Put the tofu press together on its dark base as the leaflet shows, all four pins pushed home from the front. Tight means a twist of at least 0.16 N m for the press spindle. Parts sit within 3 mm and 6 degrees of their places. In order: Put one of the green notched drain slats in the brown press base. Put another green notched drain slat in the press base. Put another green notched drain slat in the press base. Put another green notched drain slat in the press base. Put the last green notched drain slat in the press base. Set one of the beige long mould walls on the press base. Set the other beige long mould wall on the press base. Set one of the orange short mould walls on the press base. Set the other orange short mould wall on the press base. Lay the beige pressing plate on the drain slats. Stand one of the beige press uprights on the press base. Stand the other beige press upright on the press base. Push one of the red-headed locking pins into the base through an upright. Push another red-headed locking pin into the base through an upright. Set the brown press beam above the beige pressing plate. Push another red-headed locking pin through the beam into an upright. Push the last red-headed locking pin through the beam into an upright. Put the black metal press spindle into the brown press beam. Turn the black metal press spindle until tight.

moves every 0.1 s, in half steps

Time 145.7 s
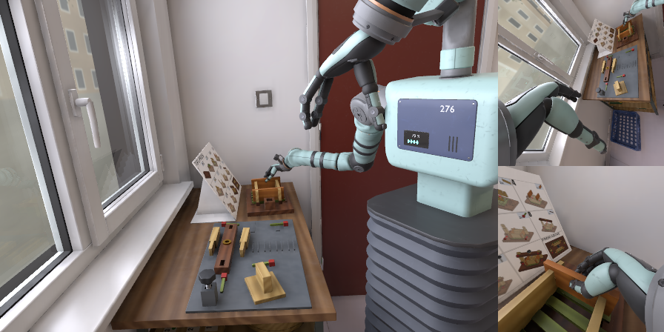C515 R514616603436577492485498599007t515531603i519550604m504549603e605582539 L532515355500600500571500430081t513510603i518411604m503410605e612494315

R503506500
R502506499
R502506499
hold
hold
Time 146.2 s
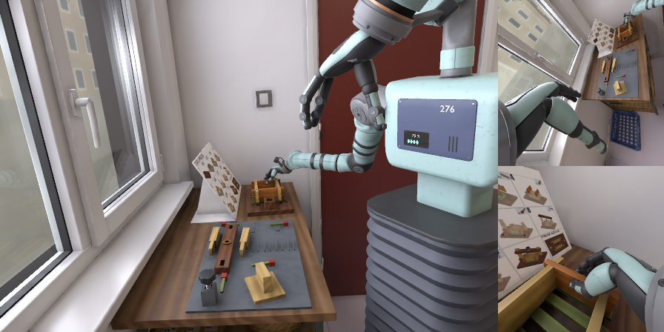C515 R514619603436577492485498599007t515531603i519550604m504549603e604582538 L532515355500600500571500430081t513510603i518411604m503410605e612494315

hold
Rt497497500i500504500m500505500
Rt496495500i499505500
Rt497494499m501505499
Rt498495500i499505499m501505499
Rt499499501i500506500m500505501
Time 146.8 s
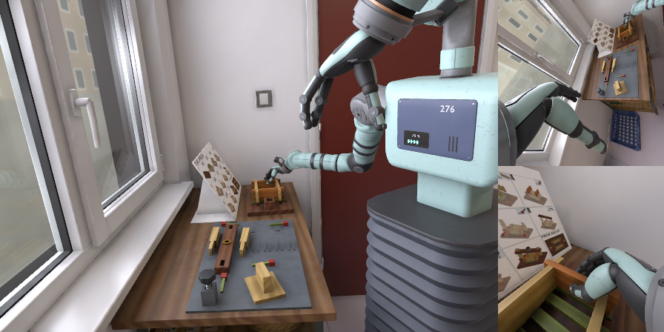C515 R514619603436577492485498599018t512525603i518556604m504554602e604582538 L532515355500600500571500430081t513510603i518411604m503410605e612494315

Ri500504501m499503502
Rt499501501i500500501m499500502
Ri500499501m499499502
hold
Rt500499500m500500501
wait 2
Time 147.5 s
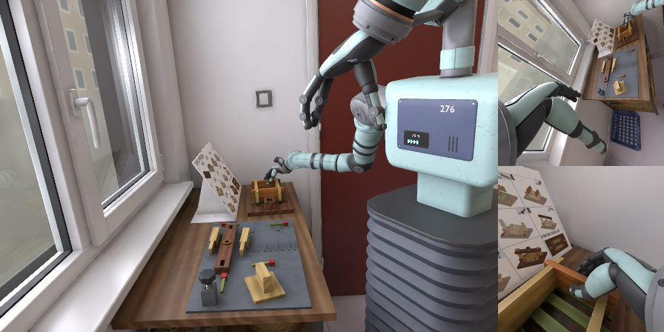C515 R514619603436577492485498599021t511524604i518559605m503557605e604582538 L532515355500600500571500430081t513510603i518411604m503410605e612494315

R502478499t502491500i500504500m500506500
R502456496
R497440477
R490434452499498498500
R481444421499494498500
